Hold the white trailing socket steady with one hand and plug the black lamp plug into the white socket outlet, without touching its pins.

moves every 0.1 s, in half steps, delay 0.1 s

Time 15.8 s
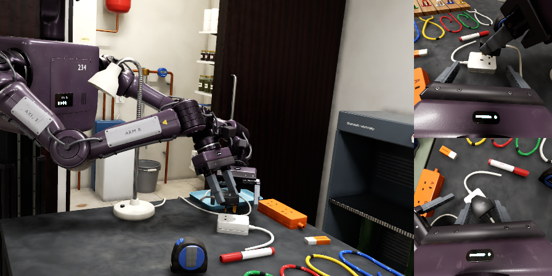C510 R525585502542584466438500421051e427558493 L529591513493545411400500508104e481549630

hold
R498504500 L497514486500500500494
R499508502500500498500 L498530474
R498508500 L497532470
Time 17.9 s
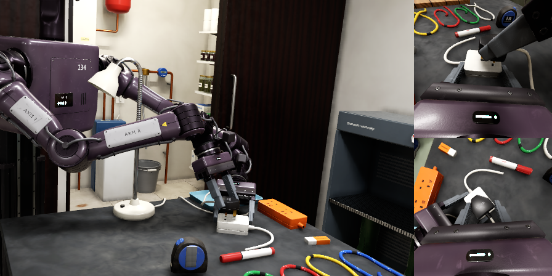C510 R525588502543584466438500421051e427557491 L529600506493545411400499507080e481552621

hold
hold
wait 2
R498502499
R498506499
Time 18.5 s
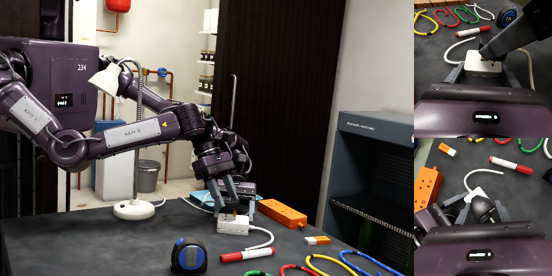C510 R525588502543584466438500421051e427557491 L529600506493545411400499508080e481552621

R496506499
R496504499
R496504501
R496506501
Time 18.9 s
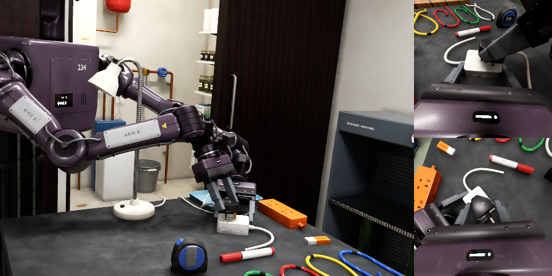C510 R525590502543584466438500421051e426557490 L529600506493545411400499507080e481552621

R496508499 L496500499
R496510499
R496516499500500502500 L496502499
R498520499
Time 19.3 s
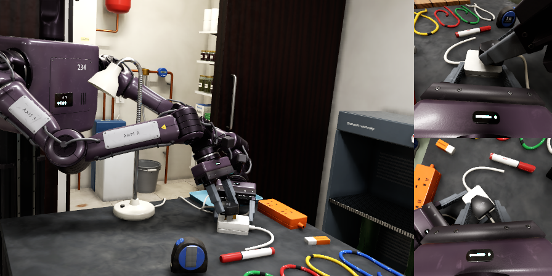C510 R525592502543584466438500421051e426558490 L529600506493545411400500507080e481552621

R498522499
R498526499
R498526499503500503500
hold
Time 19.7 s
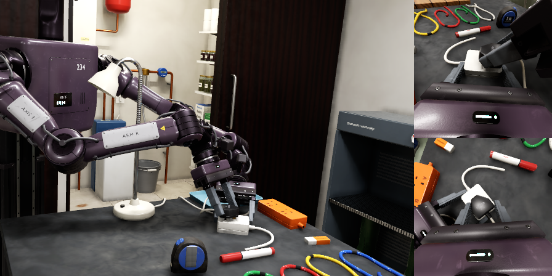C510 R525593502544583466438500421051e426557489 L529600506493545411400500507080e481552621

hold
R498510499500500502500
R498500499500500500510
R498498499500500498509
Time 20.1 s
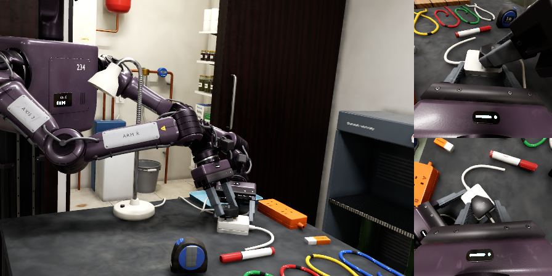C510 R525593502543584466438500421051e426557489 L529600506493545411400499507080e481552621

hold
R496498499
hold
hold
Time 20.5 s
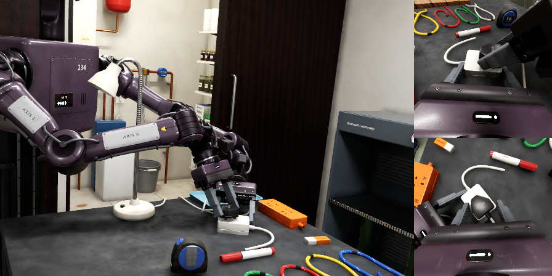C510 R525593502544583466438500421060e426558489 L529600506493545411400500507080e481552621

R496494501
R496482501
R498470500
R503470497
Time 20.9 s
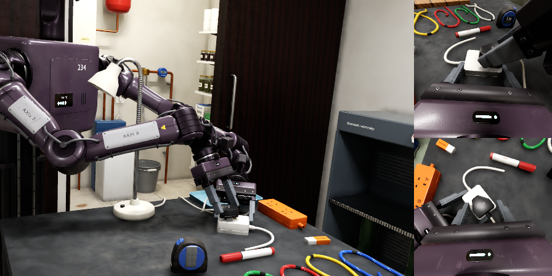C510 R525591503544583466438500421060e426558489 L529600506493545411400500507080e481552621

R510478498
R506488499
hold
R498498499
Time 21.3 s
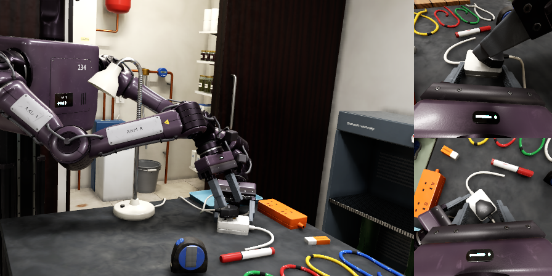C510 R527587502544583466439500421060e428556491 L529600506493545411400500507080e481552621

R498498499500500500460
R496498499500500500460
R496498499500500500460
hold
R496498499500500500465
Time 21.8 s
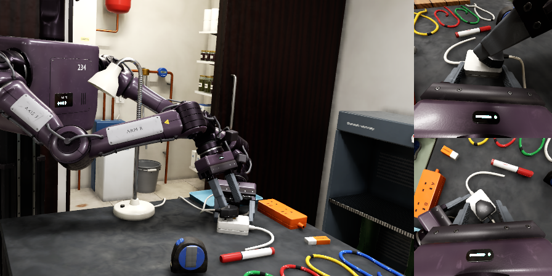C510 R527587502544583466438500421049e428555491 L529600506493545411400500507080e481552621

hold
hold
hold
hold
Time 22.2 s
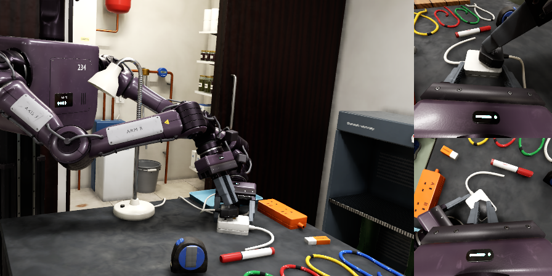C510 R527587502544583466438500421014e428555491 L529600506493545411400500507080e481552621

R498504499
R498510499
R498516499
R496522501
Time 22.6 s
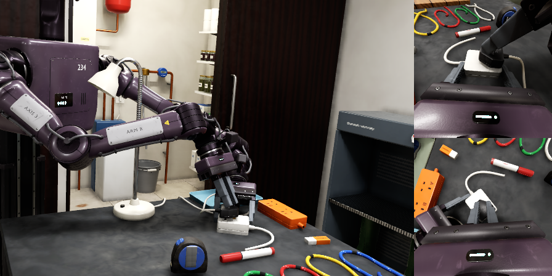C510 R527588502544583466438500421014e428555490 L529600506493545411400500507080e481552621

R496532499503500503500
R496544499
R496552499
R496554499504500507500
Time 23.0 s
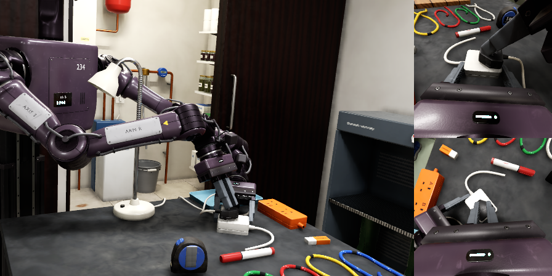C510 R527589502544583466438501421014e428555489 L529600506494545411400500507080e481552621

R496550499
hold
hold
R494520501503500503538
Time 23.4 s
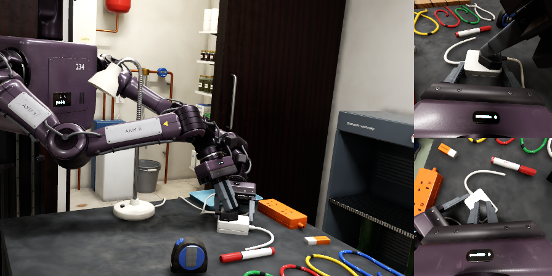C510 R527590502544583466438500421014e428554489 L529600506494545411400500507080e482552620

R494496501502498501540
R496492501502498501540
R496492501502500501540
R494494501500500500532
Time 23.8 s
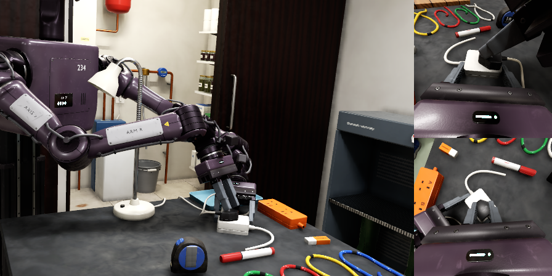C510 R527590502544583466439500421032e428555490 L529600506493545411400499507080e481552621

hold
hold
R496500499
R490512500
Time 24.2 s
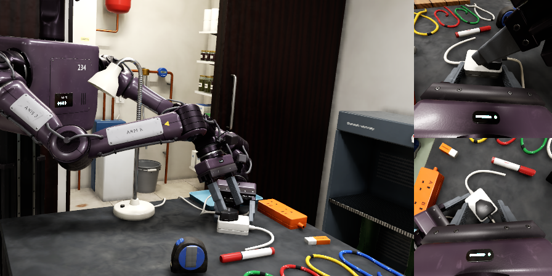C510 R527589502544583466439500421064e428555490 L529600506493545411400500507080e481552621

R484526500
R487524499
R493516498
R496508501
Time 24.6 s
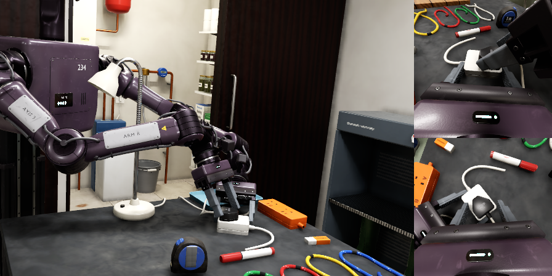C510 R525594502544583466439500421064e426557488 L529600506493545411400500507080e481552621

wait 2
R498498499500500500460
R498498499500500500460
R496498499500500500460
hold
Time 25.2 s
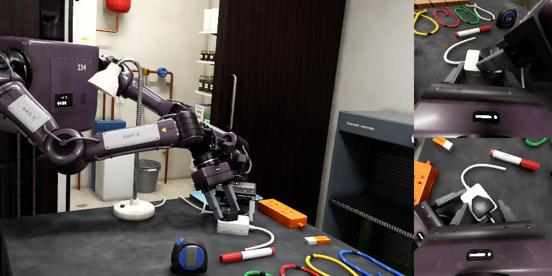C510 R525595502544583466439500421064e426557488 L529600506493545411400500507080e481552621

R498498499500500500460
R498498500502500500490
R498498500502500500490
R498496500500500500490
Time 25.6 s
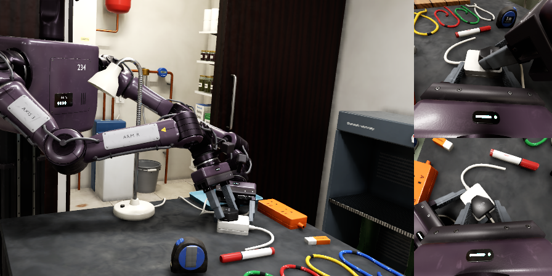C510 R525595502544583466439500421051e426557488 L529600506493545411400500507080e481552621

R498492500
hold
hold
hold
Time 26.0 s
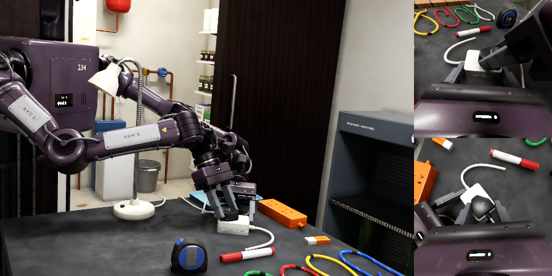C510 R525595502543584466439499421051e426557488 L529600506493545411400499507080e481552621

R496494501
R496498499500500500519 L494502500501500498522
hold
R498498499
hold
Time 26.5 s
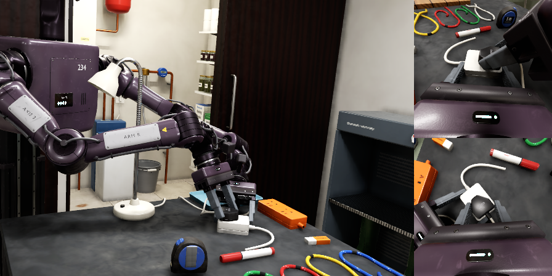C510 R525595502543584466439499421051e426557488 L529601506493545411400500507086e481552621

hold
L498498500500500500500
R496496499 L499494502
R494474500 L499478513
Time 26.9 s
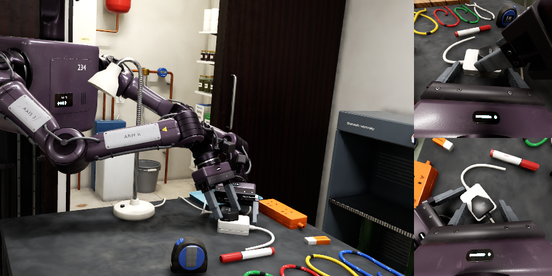C510 R525595502543584466439499421070e426557488 L529601506493545411400500507102e481552621

R491446498 L500456527
R482426484e502514526 L500436539
R472418464e490530535 L500424548
R468430452e486528528 L499428544
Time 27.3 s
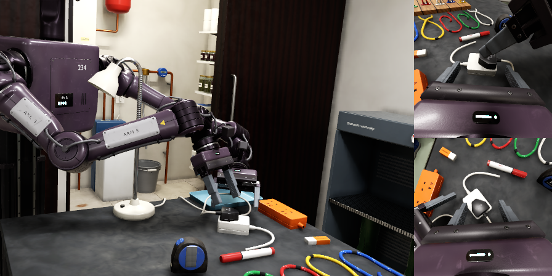C510 R523582500543584466439500421070e426559493 L530590513494545411400500507102e481549628

R470446454e490518517 L500440535
R482470469 L499468519
R493490489 L497490505
hold
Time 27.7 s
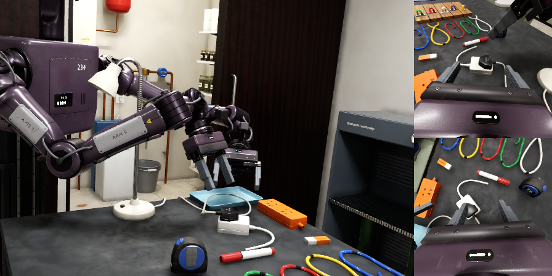C510 R519573492543584466439500421070e424564499 L530580519493546411400500507102e481545635

R496498499
hold
L496498499
hold
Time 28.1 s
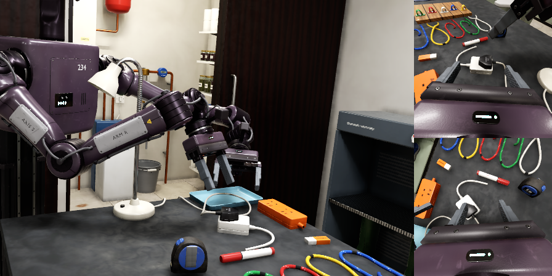C510 R519573492543584466439499421070e424564499 L530580519493545411400500507102e481545635

hold
hold
hold
hold
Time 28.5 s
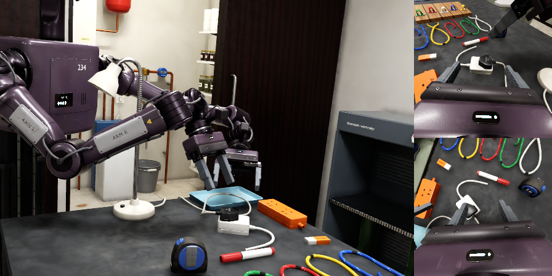C510 R519573492543584466439499421070e424564499 L530580519493545411400500507102e481545635

hold
hold
hold
hold
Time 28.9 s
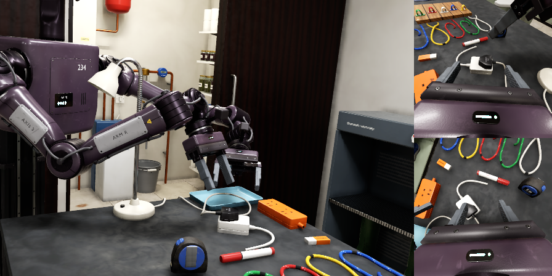C510 R519573492543584466439499421070e424564499 L530580519493545411400500507102e481545635

done
